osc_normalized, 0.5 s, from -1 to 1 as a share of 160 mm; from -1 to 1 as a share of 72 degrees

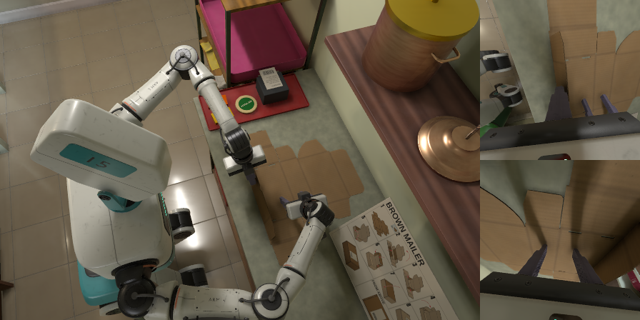R 569 -20 19, 1 54 -84, -100 1 0, 66. L 443 67 63, 19 -13 -97, 98 3 19, 0. Base. Camera 229 -395 1215, 15 43 -89, 96 -29 2

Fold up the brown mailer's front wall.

[0.000, 0.000, 0.000, 0.000, 0.000, 0.000, -0.02, 0.129, 0.079, -0.178, -0.030, 0.086, -0.133, 1.00, 0.000, 0.000, 0.000]
